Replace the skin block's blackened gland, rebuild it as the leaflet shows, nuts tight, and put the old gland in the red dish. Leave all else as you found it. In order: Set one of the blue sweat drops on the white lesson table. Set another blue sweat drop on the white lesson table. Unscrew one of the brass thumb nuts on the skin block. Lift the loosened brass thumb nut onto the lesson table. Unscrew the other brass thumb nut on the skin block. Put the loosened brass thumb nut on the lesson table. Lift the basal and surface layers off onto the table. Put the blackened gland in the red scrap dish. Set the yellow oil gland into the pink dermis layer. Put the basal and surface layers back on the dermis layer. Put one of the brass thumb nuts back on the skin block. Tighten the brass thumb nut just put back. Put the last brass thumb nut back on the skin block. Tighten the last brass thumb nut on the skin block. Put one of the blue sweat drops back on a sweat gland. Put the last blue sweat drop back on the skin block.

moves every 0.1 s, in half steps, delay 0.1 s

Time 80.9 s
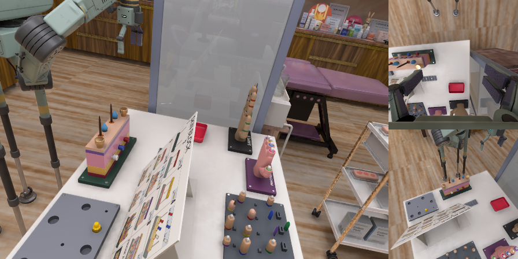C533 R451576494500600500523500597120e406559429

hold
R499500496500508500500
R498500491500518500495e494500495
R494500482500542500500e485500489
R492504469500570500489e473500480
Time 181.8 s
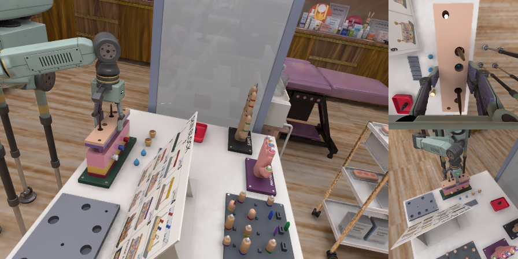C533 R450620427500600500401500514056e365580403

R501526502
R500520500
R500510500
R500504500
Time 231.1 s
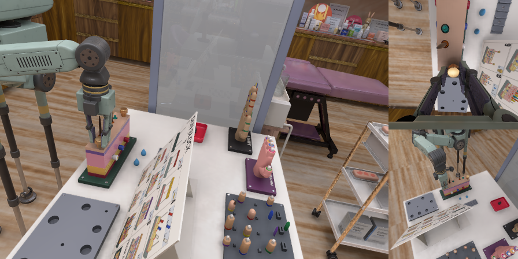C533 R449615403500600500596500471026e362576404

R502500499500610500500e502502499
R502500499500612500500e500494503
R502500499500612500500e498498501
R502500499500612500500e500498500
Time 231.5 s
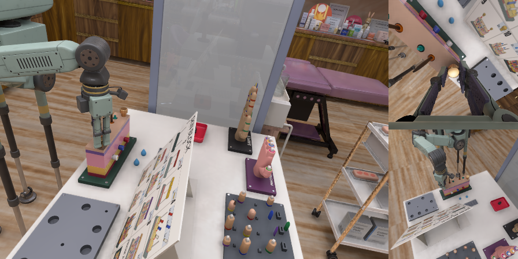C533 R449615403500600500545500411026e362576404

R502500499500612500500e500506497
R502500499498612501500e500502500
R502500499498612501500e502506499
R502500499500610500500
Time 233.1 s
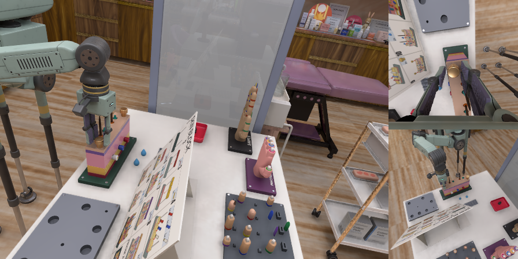C533 R449615403500600500400500507034e363580403

R500500500500380500500e504512495
R500500500500380500500
R500500500500380500500e500498500
R500502500500380500500
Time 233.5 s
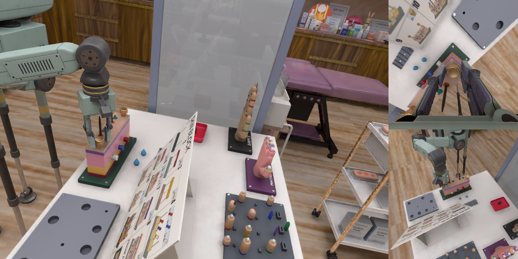C533 R449615403500600500431500427034e363582402

R500500500500378500500e495492504
R500500500500378500500
R499500498499378498500e498496501
R500500500500380500500e498498501
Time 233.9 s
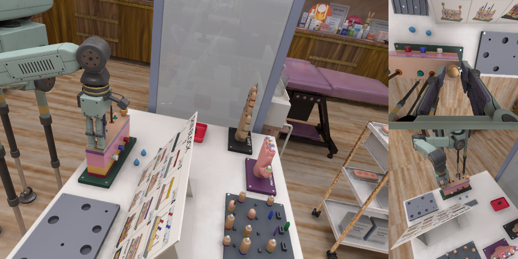C533 R449615403500600500515500401034e363582402

R500500500500382500500e500494503
R500500500500380500500e500498500
R500500500500378500500e499504498
R500500500500378500500e500500500
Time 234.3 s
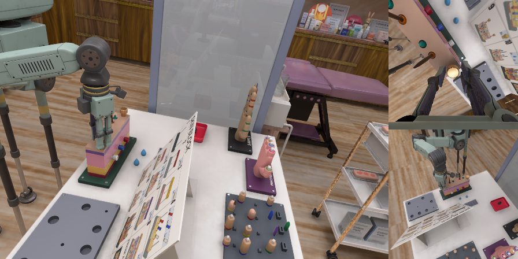C533 R449615403500600500586500449034e363582402

R500500500500380500500
R500498500500380500500e498498501
R500500500500382500500e498498501
R500500500500378500500e495490504
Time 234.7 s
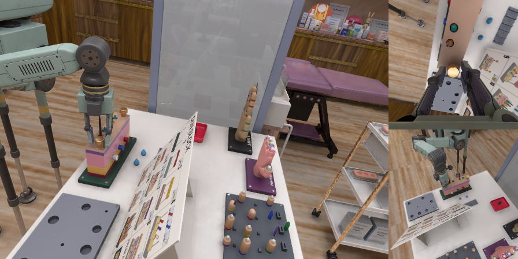C533 R449615403500600500594500534034e363582402

R500502500500378500500
R500500500500380500500e507520492
R500500500500388500482
R500500500500430500500
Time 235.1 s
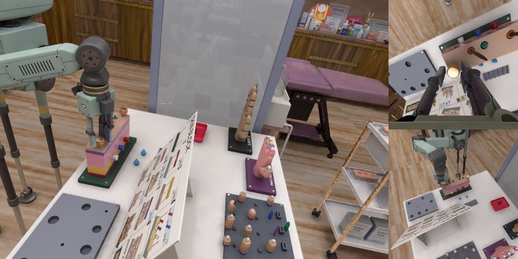C533 R449615403500600500532500595034e364585401

R500500500500474500500
hold
hold
R500500500
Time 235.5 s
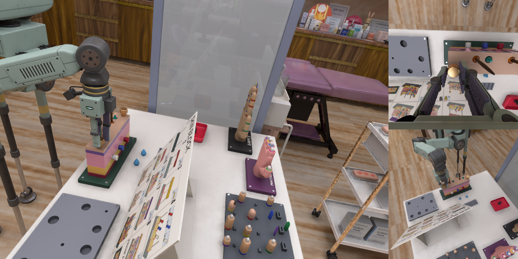C533 R449615403500600500511500599025e365586401

hold
hold
R500500500500532500500
R500500500500568500500
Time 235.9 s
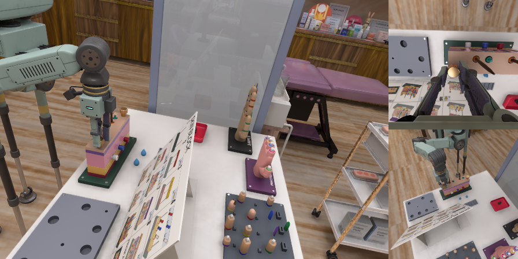C533 R449615403500600500514500599025e365586401

R500500500500594500500
R500500500500608500500
R500500500500614500500e489460515
R500500500500616500500
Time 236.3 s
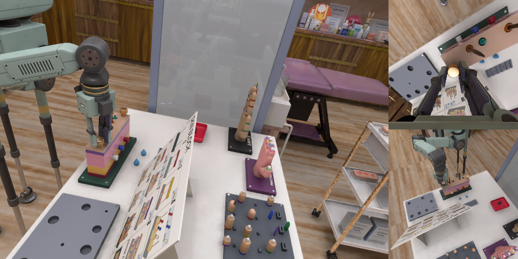C533 R449615403500600500576500565025e362579403

R501500502500616500500e496482508
R501500502500616500500e500492503
R501500502500618500500e503504498
R502500499500616500500e503500500
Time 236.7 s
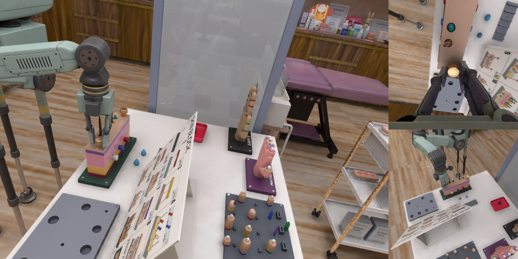C533 R449615403500600500599500485025e362577404

R502500499500616500500e501496502
R502500499500618500500e501496502
R502500499500618500500e503500500
R502500499500616500500e503502500
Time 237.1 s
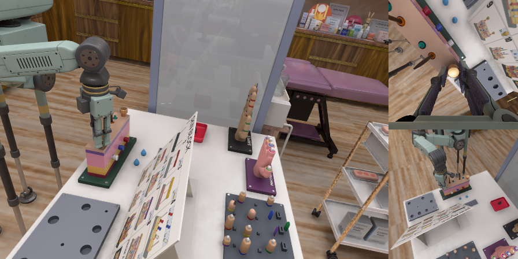C533 R449615403500600500554500416025e362576404

R502500499500618500500e502502499
R502500499500618500500e502500499
R502500499500618500500e502500499
R502500499500618500500e500502500
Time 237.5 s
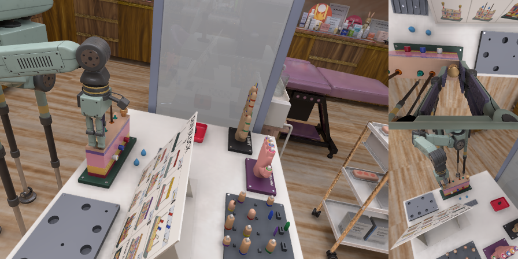C533 R449616403500600500471500404025e362576404

R502500499500618500500e500502500
R502500499500616500500e500502500
R502500499500618500500e499502498
R500500500500618500500e499502498
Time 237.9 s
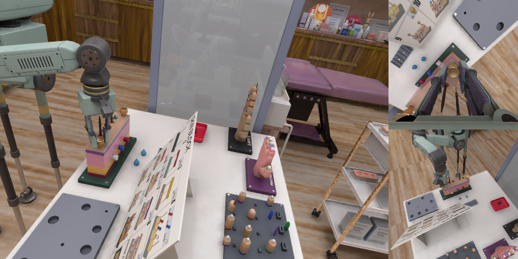C533 R449616403500600500408500461025e362576404

R500500500500616500500e497502500
R500500500500616500500e500502500
R500500500500606500500
R500500500500592500500e499504498
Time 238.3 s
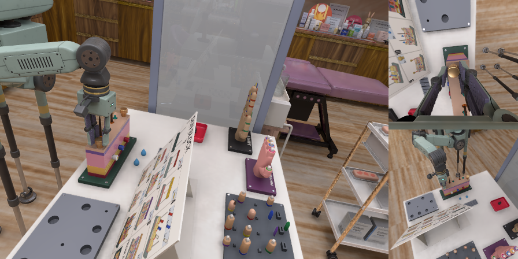C533 R449616403500600500406500534025e362577404

R500500500500580500500e502510496
R500500500501566502500
R500500500500540500500
hold
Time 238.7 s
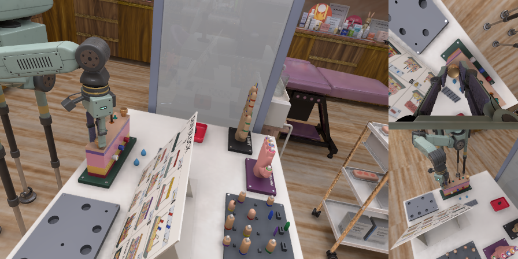C533 R449616403499600500443500582025e362576405

hold
R501500502500516500500
R501500502500528500500e502506496
R503500500500524500500
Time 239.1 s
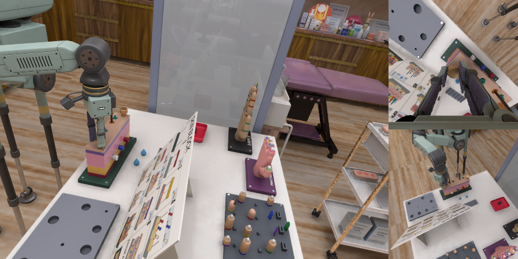C533 R449616403500600500448500585025e361575405

hold
hold
R503500500500502497513
hold
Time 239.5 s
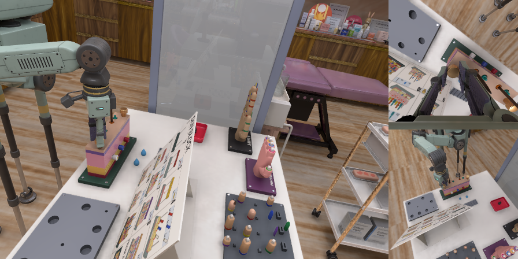C533 R449616403499600500457500590025e362576404

R500500500
hold
hold
R501494502
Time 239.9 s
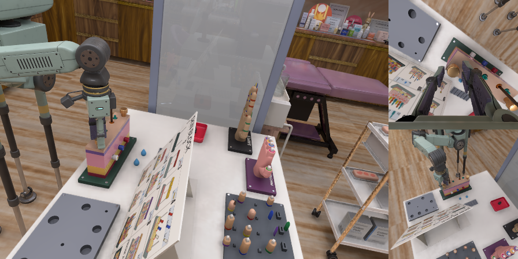C533 R449616403500600500457500590038e362577404

R506486505498496501500
R520482517498486501500
R535486531500474500497
R552500546500460500500
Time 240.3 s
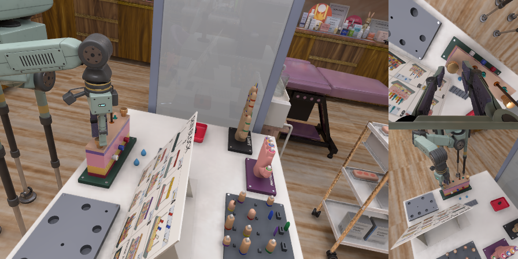C533 R452613406500600500451500587038e366575405

R564516560500446500496
R564536560500438500500
R559552553500434500500
R548568542502436499500e551550492
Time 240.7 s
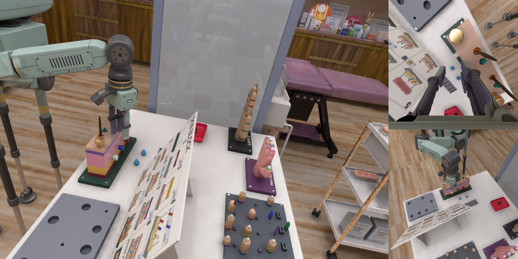C533 R465618418500600500420500560034e380580405

R536580533502438499500e539560489
R524584522500448500500
R515582517499458498500
R506564508500476497500
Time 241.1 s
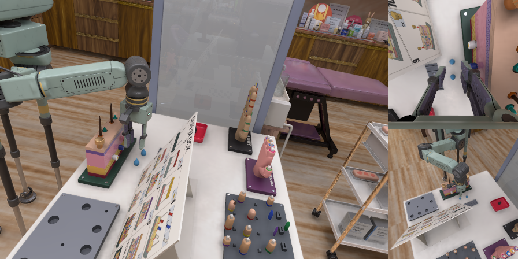C533 R472632423499600500403499525034e386589403

R504544502502490499500
R502522499500498500500
R500510500
R498502501500500500500
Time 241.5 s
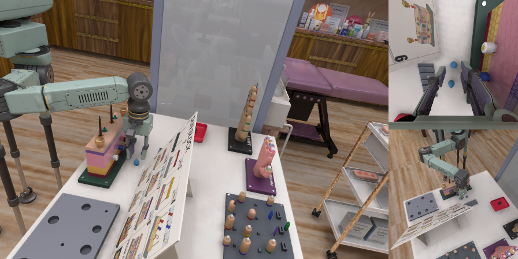C533 R473643425500600500401500514034e387594402

R500500500
hold
hold
R500506500
R500514500
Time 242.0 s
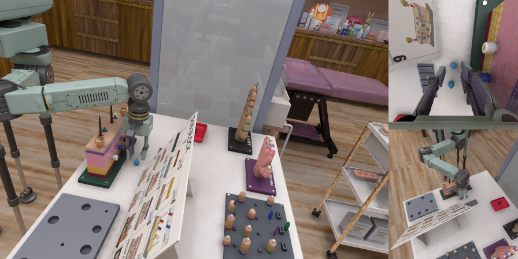C533 R473643425500600500401500514034e387594402

R499526498
R499532498
R500530500
R500522500
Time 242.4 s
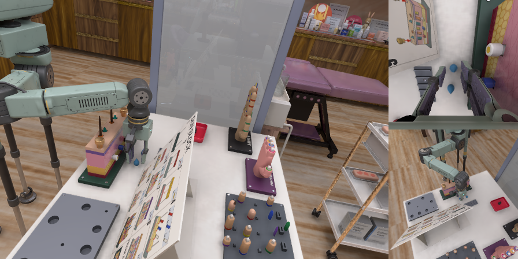C533 R473648424500600500401500514034e386597401

hold
R500502500
R500500500500500500479
hold
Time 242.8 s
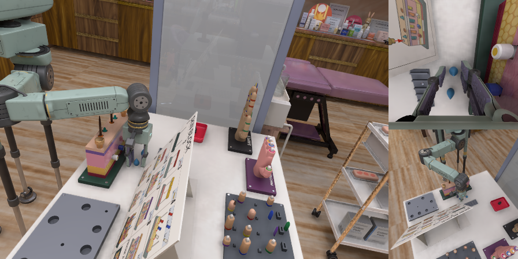C533 R473651424500600500401500514034e386598401

hold
hold
hold
hold
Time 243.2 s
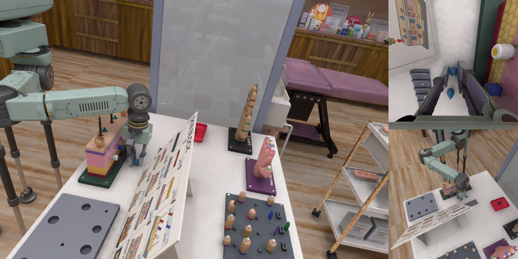C533 R473651424500600500401500514017e386598401

R500498500
R501492502
R503482500
R503460500
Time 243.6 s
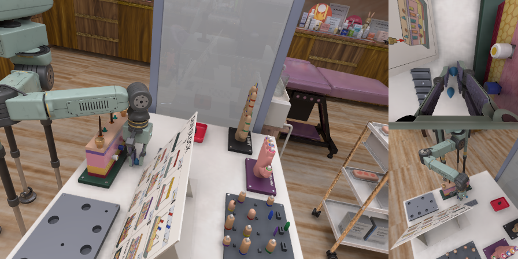C533 R473649424500600500401500514017e387597401

R502440499
R497420500
R490410500
R477406502
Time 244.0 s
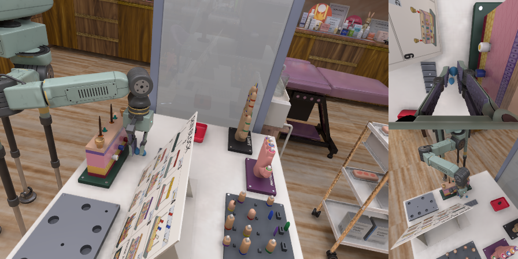C533 R473633424500600500401500514017e386589403

R461412501e474464505
R444422501e457472499
R431436501
R423456500
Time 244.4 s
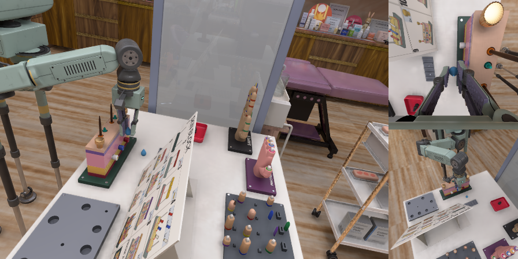C533 R462616425501600500401501514017e378582403

R422476498
R438496496
R455506496
R476508498
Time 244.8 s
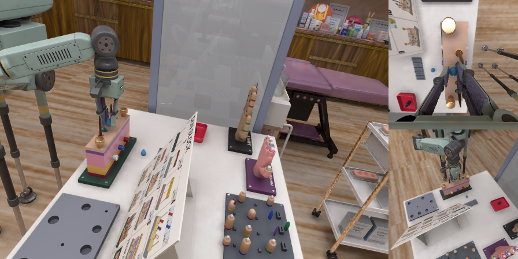C533 R448614424500600500401500514017e365581402

R490506500
hold
hold
R500500500
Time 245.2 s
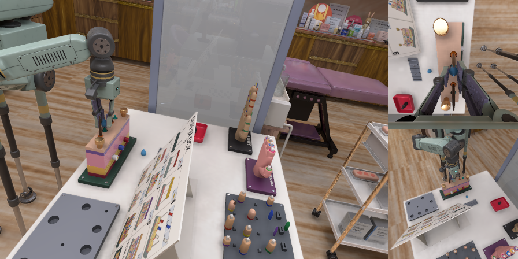C533 R447614424500600500401500514017e364582402

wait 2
R500502500
R500506500
R500512500
R499518498e491496502
R499516498e486486505
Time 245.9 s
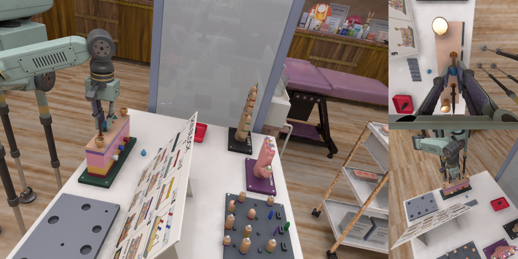C533 R447617424500600500401500514017e364582402

R500510500e489484505
R500504500e495490504
hold
hold
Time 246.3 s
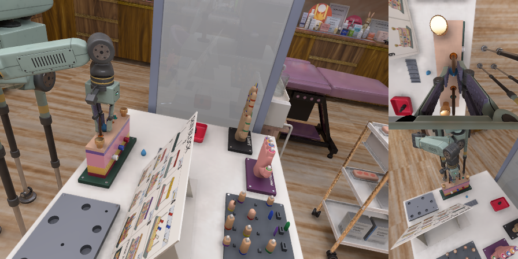C533 R447618424500600500401500514017e362580403

hold
R500500500500500500514
hold
hold
hold
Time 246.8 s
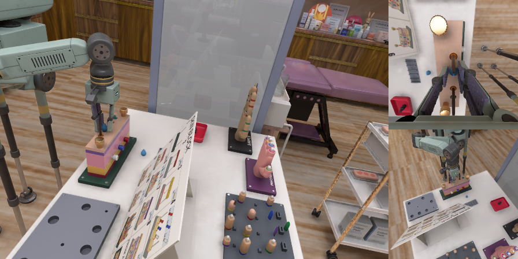C533 R447618424500600500401500514029e362580403

hold
hold
R500496500
R500488500
R504474502
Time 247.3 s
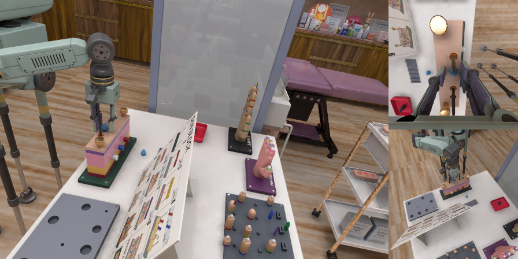C533 R447618424500600500401500514031e362579403

R510460503
R525458507
R547468513
R568490522
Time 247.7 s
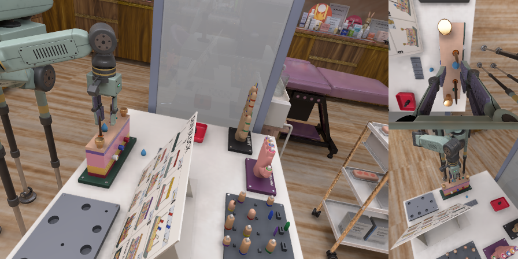C533 R450610425500600500401500514031e368575405

R581514530
R579538534
R573558535
R560574535
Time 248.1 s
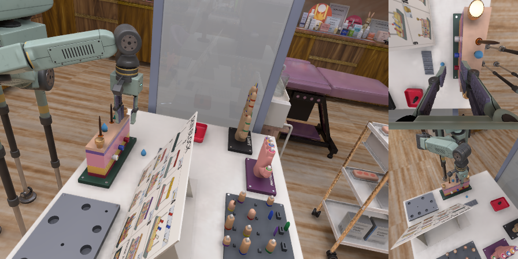C533 R467614432499600500401499514031e385575408

R545584531
R532588526e530542493
R520590520e519546489
R509578513
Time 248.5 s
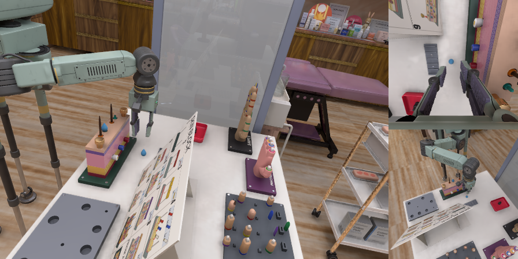C533 R476632438499600500401499514031e393583407

R504556505
R500536503
R500518500
R500506500
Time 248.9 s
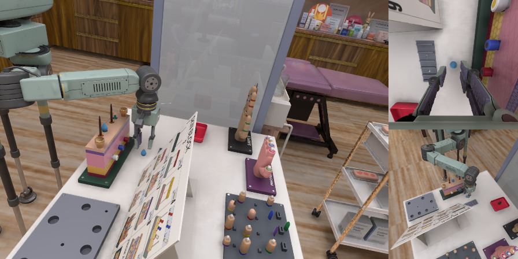C533 R477643439500600500401500514031e393587406

hold
hold
hold
R500506500
R500514500
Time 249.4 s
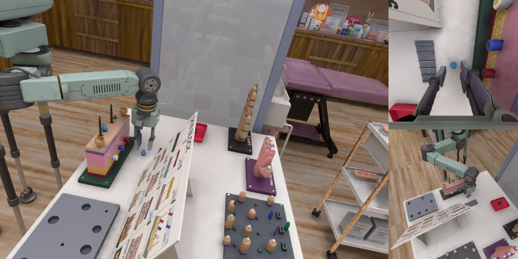C533 R477644439500600500401500514031e393587406

R500526500
R499532498
R500528500
R500520500
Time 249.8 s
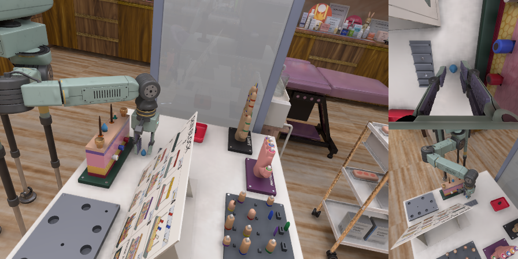C533 R477649439500600500401500514031e393590405

R500512500
hold
hold
R500498500500500500482
hold
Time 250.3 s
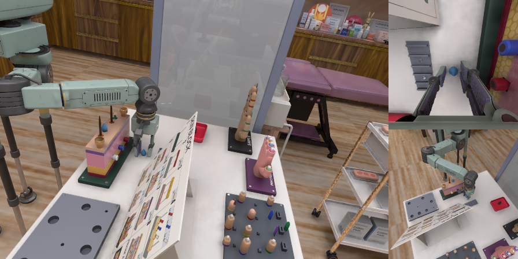C533 R477651439500600500401500514031e393591405

hold
hold
hold
hold
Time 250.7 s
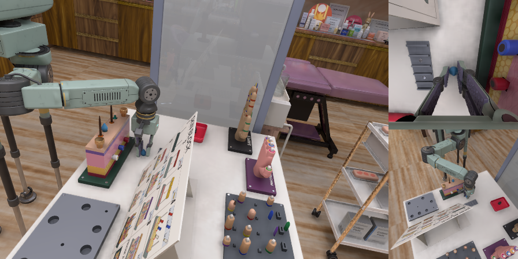C533 R477651439500600500401500514017e393591405

hold
R500492500
R498480501
R494454502
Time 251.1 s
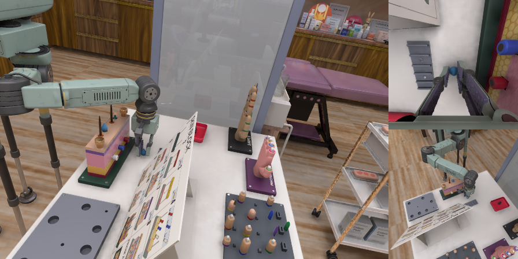C533 R477649439500600500401500514017e393590405

R490432503
R484412505
R476402508
R470400510e480458510
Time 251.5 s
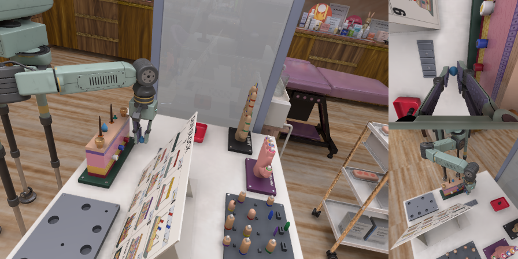C533 R474634440500600500401500514017e391584406

R466400510e477460509
R457414512e469464508
R443426514
R433460514
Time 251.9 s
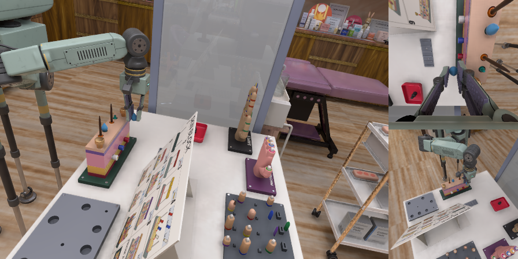C533 R464612443500600500401500514017e383573409

R429490515
R441514511
R456524508
R475520503
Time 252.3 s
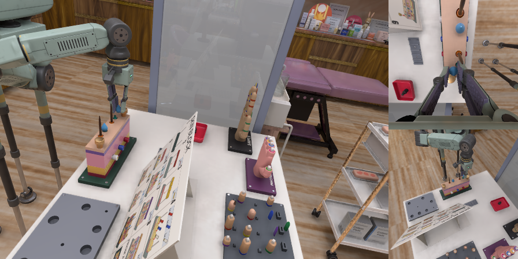C533 R451613445500600500401500514017e372573407

R488512501
R497504500500500500500
hold
hold
R500504500
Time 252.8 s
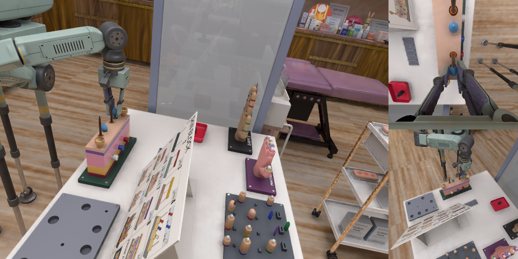C533 R450614445500600500401500514017e371573406

R500506500
R500512500
R500516500
R500516500
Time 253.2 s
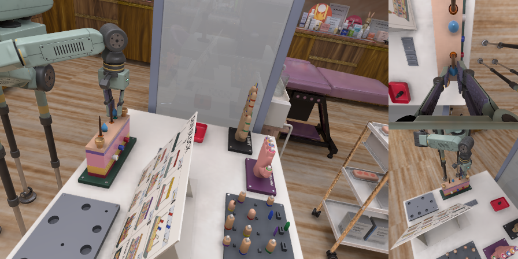C533 R450616445500600500401500514017e371574406

R500512500
hold
hold
R500500500500500500514
hold
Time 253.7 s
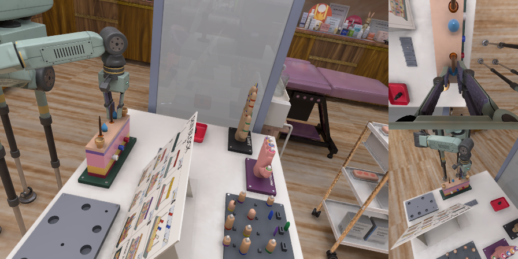C533 R450618445500600500401500514017e371575405

hold
hold
hold
R500490500
